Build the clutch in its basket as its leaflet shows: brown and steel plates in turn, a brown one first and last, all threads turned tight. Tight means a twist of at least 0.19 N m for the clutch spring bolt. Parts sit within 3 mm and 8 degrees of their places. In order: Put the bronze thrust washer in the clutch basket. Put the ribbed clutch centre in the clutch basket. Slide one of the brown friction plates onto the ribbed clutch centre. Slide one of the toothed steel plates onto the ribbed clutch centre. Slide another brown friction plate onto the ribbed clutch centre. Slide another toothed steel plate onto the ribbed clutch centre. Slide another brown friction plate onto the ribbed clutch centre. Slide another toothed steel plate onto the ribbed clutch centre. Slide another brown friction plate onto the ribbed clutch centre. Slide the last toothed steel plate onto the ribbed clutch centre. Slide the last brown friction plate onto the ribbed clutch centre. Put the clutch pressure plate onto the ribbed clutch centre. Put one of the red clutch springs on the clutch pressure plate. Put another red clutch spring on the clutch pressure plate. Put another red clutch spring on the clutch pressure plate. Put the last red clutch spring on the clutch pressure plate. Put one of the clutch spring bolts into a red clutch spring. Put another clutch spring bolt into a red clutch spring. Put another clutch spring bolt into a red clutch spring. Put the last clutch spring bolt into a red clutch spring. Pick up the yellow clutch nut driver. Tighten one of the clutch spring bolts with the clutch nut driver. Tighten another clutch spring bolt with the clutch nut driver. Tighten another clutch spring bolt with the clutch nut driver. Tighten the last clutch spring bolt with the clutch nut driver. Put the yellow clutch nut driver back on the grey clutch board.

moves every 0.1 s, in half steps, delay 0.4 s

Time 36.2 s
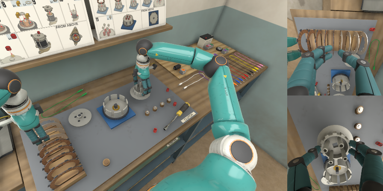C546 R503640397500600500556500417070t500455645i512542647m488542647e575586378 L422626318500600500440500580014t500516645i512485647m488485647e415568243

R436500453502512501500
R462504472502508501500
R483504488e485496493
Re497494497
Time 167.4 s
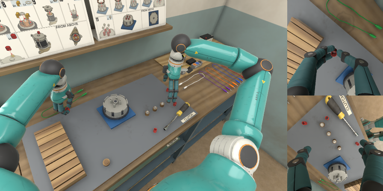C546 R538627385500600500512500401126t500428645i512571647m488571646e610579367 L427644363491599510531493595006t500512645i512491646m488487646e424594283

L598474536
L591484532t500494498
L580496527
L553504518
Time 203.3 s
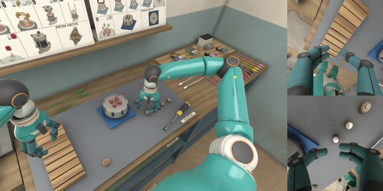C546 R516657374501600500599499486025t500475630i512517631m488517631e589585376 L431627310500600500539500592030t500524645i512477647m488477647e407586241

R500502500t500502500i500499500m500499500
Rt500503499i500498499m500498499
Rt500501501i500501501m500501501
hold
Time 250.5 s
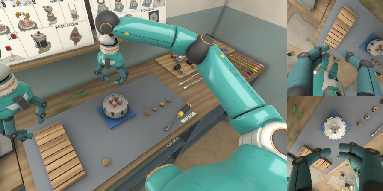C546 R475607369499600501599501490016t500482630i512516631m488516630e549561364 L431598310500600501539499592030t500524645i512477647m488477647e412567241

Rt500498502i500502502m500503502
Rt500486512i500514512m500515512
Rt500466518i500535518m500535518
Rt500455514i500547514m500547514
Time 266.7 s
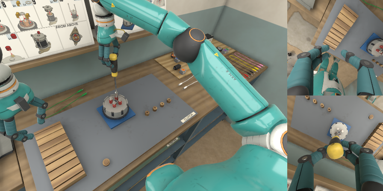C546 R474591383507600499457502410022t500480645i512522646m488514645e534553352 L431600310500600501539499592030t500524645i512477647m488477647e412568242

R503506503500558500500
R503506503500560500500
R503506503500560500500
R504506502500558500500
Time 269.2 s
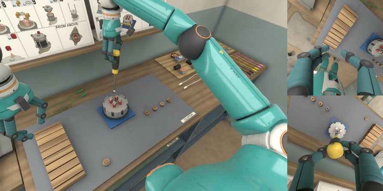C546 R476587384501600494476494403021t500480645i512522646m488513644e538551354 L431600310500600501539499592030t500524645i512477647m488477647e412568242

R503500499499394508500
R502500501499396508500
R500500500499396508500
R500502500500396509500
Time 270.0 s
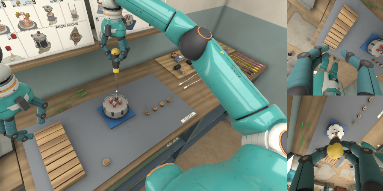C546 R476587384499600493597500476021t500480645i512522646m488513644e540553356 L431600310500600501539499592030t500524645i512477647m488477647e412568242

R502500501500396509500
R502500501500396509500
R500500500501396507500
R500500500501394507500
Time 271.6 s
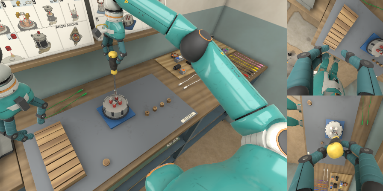C546 R476589384497600492426503567021t500480645i512522646m488513644e542556358 L431600310500600501539499592030t500524645i512477647m488477647e412568242

hold
R501498498501520498500
R504496495499540497500
R504494495498552499500
R504494495500558500500
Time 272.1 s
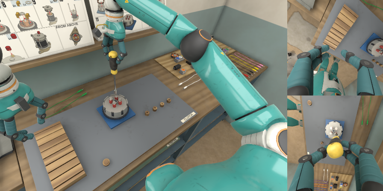C546 R476589384497600492426503567021t500480645i512522646m488513644e542556359 L431600310500600501539499592030t500524645i512477647m488477647e412568242

R504496495500548500500
R503498497498532499500
R501498498498516499500
hold
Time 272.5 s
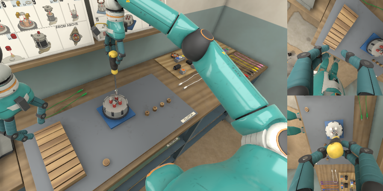C546 R477588383496600493445504583021t500480645i512522646m488513644e544556359 L431600310500600501539499592030t500524645i512477647m488477647e412568242

R500500500
hold
hold
hold
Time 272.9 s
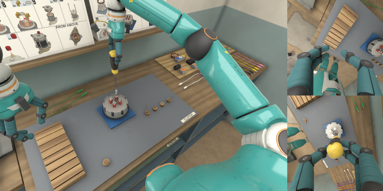C546 R478587383495600493469505595021t500480645i512522646m488513644e546555360 L431600310500600501539499592030t500524645i512477647m488477647e412568242

hold
R499498502500484500500
R498498504500464500500
R497498503502450501500
R497500503502446501500
R497500503500458500500
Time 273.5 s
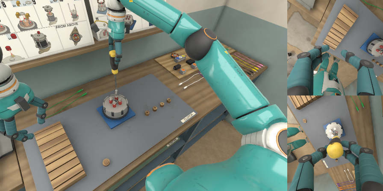C546 R478588383495600493469505595021t500480645i512522646m488513644e546555360 L431600310500600501539499592030t500524645i512477647m488477647e412568242

R497500501500472500500
R500498500500486500500
hold
hold
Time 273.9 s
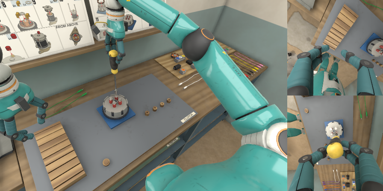C546 R477587383497600493439504579021t500480645i512522646m488513644e543555359 L431600310500600501539499592030t500524645i512477647m488477647e412568242

hold
hold
hold
hold
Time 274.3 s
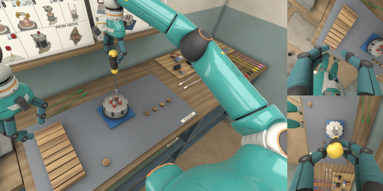C546 R477587384498600492430504571021t500480645i512522646m488513644e541555358 L431600310500600501539499592030t500524645i512477647m488477647e412568242

R500502500500498500500
R498506499
R498510499
R500512500
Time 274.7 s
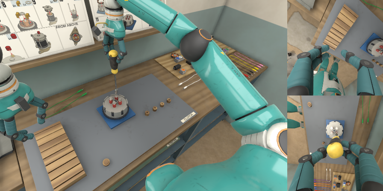C546 R477587383498600492430504571021t500480645i512522646m488513644e541555358 L431600310500600501539499592030t500524645i512477647m488477647e412568242

R502512501
R500508500
R501506498
R501506498
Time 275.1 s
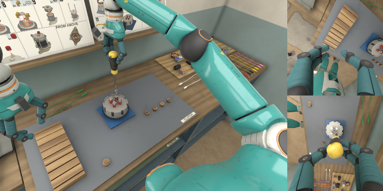C546 R477589383498600492429504570021t500480645i512522646m488513644e542556358 L431600310500600501539499592030t500524645i512477647m488477647e412568242

R500506500500506500500
R499504497500516500500
R502506496500530500500
R502506496500546500500
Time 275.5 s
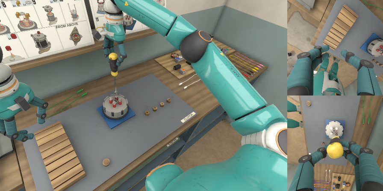C546 R477591383498600492429504570021t500480645i512522646m488513644e543557359 L431600310500600501539499592030t500524645i512477647m488477647e412568242

R503506497500554500500
R502506496500556500500
R502506496500556500500
R502504496500556500500
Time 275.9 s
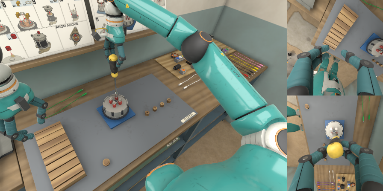C546 R477592383497600492438504579021t500480645i512522646m488513644e544558360 L431600310500600501539499592030t500524645i512477647m488477647e412568242

R502504496500554500500
R501506498501554498500
R499506497501556498500
R500504496500556500500
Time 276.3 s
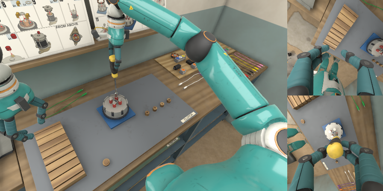C546 R477593382494600494475504597020t500480645i512522646m488513644e548558362 L431600310500600501539499592030t500524645i512477647m488477647e412568242

R500504496500554500500
R499504497500554500500
R497504497500556500500
R497506497501556498500
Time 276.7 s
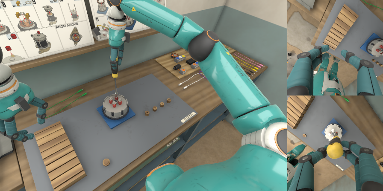C546 R477593381492600497516504599020t500480645i512522646m488513644e550558363 L431600310500600501539499592030t500524645i512477647m488477647e412568242

R497506497501556498500
R496504498500554500500
R496506498500554500500
R496506498498556499500
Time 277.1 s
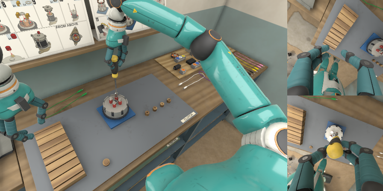C546 R477593381491600501554504584020t500480645i512522646m488513644e551557364 L431600310500600501539499592030t500524645i512477647m488477647e412568242

R496504498498556499500
R496504498500554500500
R496506500500554500500
R494504499500556500500
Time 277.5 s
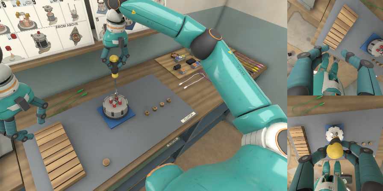C546 R477593380492600504583504555020t500480645i512522646m488513644e551556363 L431600310500600501539499592030t500524645i512477647m488477647e412568242

R494504499501556498500
R496506500501554498500
R496506500500554500500
R497506503500556500500
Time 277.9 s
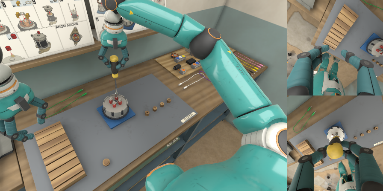C546 R476593380494600506598504517020t500480645i512522646m488513644e550556362 L431600310500600501539499592030t500524645i512477647m488477647e412568242

R497504503500556500500
R495504502500556500500
R495506502500554500500
R497506503501554498500
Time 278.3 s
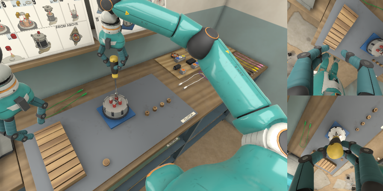C546 R475593380498600508597504476020t500480645i512522646m488513644e547555361 L431600310500600501539499592030t500524645i512477647m488477647e412568242

R497506503501556498500
R496504505500556500500
R496504505500554500500
R498506504500554500500
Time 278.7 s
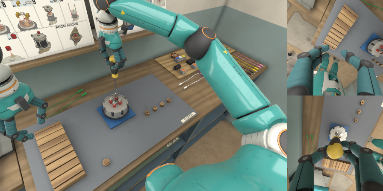C546 R474593380501600508579504438020t500480645i512522646m488513644e544554359 L431600310500600501539499592030t500524645i512477647m488477647e412568242

R498506504500556500500
R498504504500556500500
R498504505500556500500
R499506506501554498500
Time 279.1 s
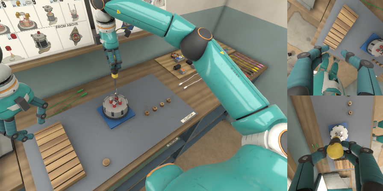C546 R474593381504600507547504412020t500480645i512522646m488513644e541554357 L431600310500600501539499592030t500524645i512477647m488477647e412568242

R500506504501554498500
R500504504500556500500
R500506504500556500500
R500506504500556500500
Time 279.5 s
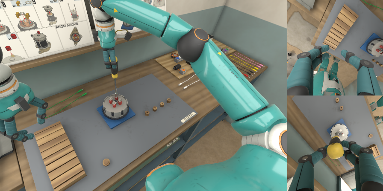C546 R473593381506600505507504400020t500480645i512522646m488513644e538554355 L431600310500600501539499592030t500524645i512477647m488477647e412568242

R500506504500554500500
R500506504500554500500
R503504503500556500500t500510497m500497499
R503504503500556500500
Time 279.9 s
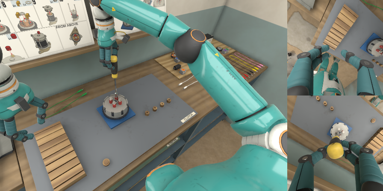C546 R474593382508600502467504406020t500480645i512522646m488513644e536554354 L431600310500600501539499592030t500524645i512477647m488477647e412568242

R503506503500554500500
R503506503500554500500
R503506503500556500500
R503506503500556500500
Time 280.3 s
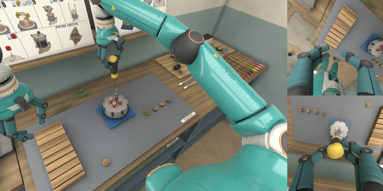C546 R474593383507600498432504427020t500480645i512522646m488513644e535555353 L431600310500600501539499592030t500524645i512477647m488477647e412568242

R503506503500554500500
R504506502500554500500
R504506502500550500500
R504506502498538499500
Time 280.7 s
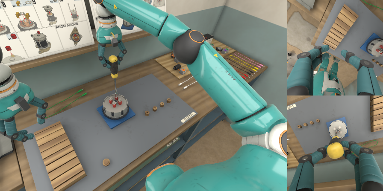C546 R475593383506600495408504461020t500480645i512522646m488512644e535555353 L431600310500600501539499592030t500524645i512477647m488477647e412568242

R502506501498522499500
hold
R499506502500502500500
hold
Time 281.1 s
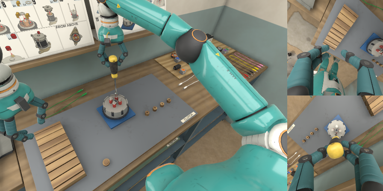C546 R475593383504600494400504499020t500480645i512522646m488512644e538554355 L431600310500600501539499592030t500524645i512477647m488477647e412568242

hold
R500500500
hold
hold
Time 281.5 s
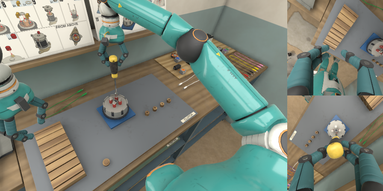C546 R476593383503600492401504510020t500480645i512522646m488512644e538555355 L431600310500600501539499592030t500524645i512477647m488477647e412568242

hold
R500500500
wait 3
R500504500500494500500t500507498i500489497m500499500
R498506499500484500500t500502499i500497499
R498506499501464503500t500499500i500501500m500501500
R500506500500442504500t500498500i500502500m500503500
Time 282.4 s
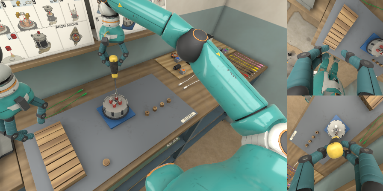C546 R476593384503600492401504509020t500480645i512522646m488512644e538554355 L431600310500600501539499592030t500524645i512477647m488477647e412568242

R502506501499414506500t500497500i500503500m500504500
R500504500499394508500t500495500i500504500m500506501
R500500500499384508500t500493500i500507500m500512502
R499500497499382506500i500504500m500512502
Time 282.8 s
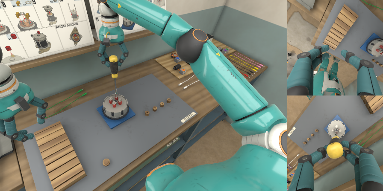C546 R475593383503600493400503496022t500479645i512523646m488512644e538554355 L431600310500600501539499592030t500524645i512477647m488477647e412568242

R499500497501382507500i500501500
R499500497501382507500m500505501
R501500498500384504500
R499502497501382503500
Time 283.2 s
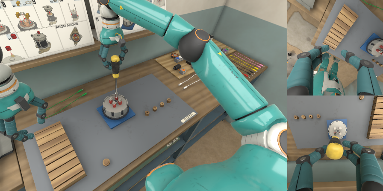C546 R476594383502600495429498430033t500473645i512528646m488519645e540555357 L431600310500600501539499592030t500524645i512477647m488477647e412568242

R497502497501382503500m500501500
R499500497501382503500
R499500497501380503500
R499500497499382502500
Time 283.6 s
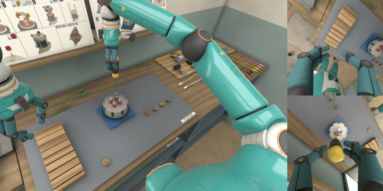C546 R475594383500600498509498400041t500470645i512529646m488528646e542556359 L431600310500600501539499592030t500524645i512477647m488477647e412568242

R499502497500382500500
R499502497500380500500
R501500498500382500500
R501500498498384499500
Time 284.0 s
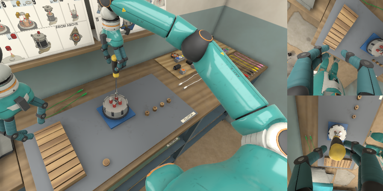C546 R475594382500600500583500444042t500470645i512529646m488529647e543557359 L431600310500600501539499592030t500524645i512477647m488477647e412568242

R503500499498382499500
R501502498498380499500
R501500498499380502500
R501500498499380502500
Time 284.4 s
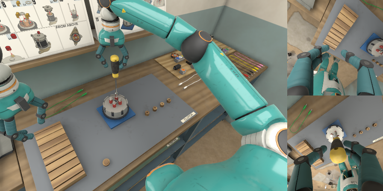C546 R475594382500600500596500529042t500470645i512529646m488529647e543557360 L431600310500600501539499592030t500524645i512477647m488477647e412568242

R502500501500382500500
R502500501498382499500
R502500501498384499500
R502500501500388500500
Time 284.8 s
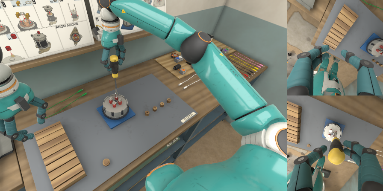C546 R475594381500600499538500592042t500470645i512529646m488529647e543558360 L431600310500600501539499592030t500524645i512477647m488477647e412568242

R502500501500408500500
R502500501498436499500
R500502500498466499500
R500502500500488500500
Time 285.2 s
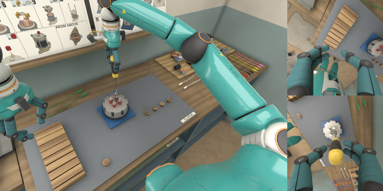C546 R476594382500600500453501588042t500470645i512529646m488529647e543559360 L431600310500600501539499592030t500524645i512477647m488477647e412568242

hold
hold
R502500501500502500500t500504500i500496500m500496500
R504500502t500505500i500495500m500495500
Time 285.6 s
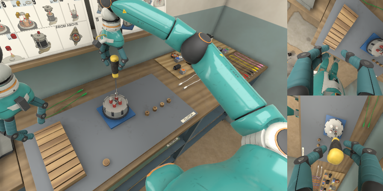C546 R476594382501600500416501555042t500470645i512529646m488529647e543559360 L431600310500600501539499592030t500524645i512477647m488477647e412568242

R504500502500502500500i500495500m500495500
R502500501500506500500t500505500i500495500m500495500
R500500500500518500500t500505500i500495500m500495500
R500500500500536500500i500495500m500495500
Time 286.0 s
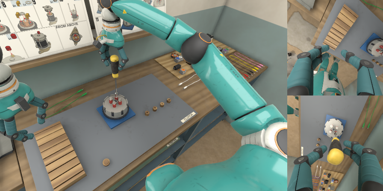C546 R476594382500600500416500554040t500471645i512528646m488528647e544559361 L431600310500600501539499592030t500524645i512477647m488477647e412568242

R498500499500570500500t500502500i500501500m500495500e503486497
R498500499502600501500t500501500i500499500m500499500
R499498502502616501500t500505498i500496499m500497499
R498498499502618501500t500510497i500492498m500494498
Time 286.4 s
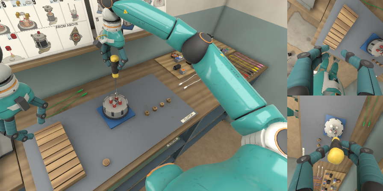C546 R477594382500600500420500560028t500477645i512522647m488522647e544559361 L431600310500600501539499592030t500524645i512477647m488477647e412568242

R498500499500620500500t500512496i500490497m500492497
R498498499500618500500i500491497m500492497
R497498501502618501500t500511496i500490497m500491497
R497498501502620501500
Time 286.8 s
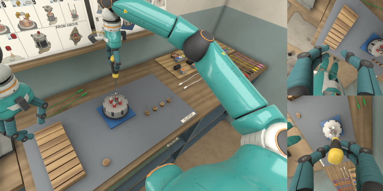C546 R476594382500600500474500596026t500478645i512521647m488520647e545557360 L431600310500600501539499592030t500524645i512477647m488477647e412568242

R499498502500620500500
R499498502500620500500
R499498502503620499500
R502498501503620499500e500486496
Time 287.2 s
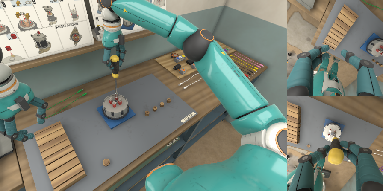C546 R476594382500600500559500581023t500480645i512520646m488519646e544556360 L431600310500600501539499592030t500524645i512477647m488477647e412568242

R502498501500620500500
R501496503500620500500
R501498503500620500500
R500498500502618501500
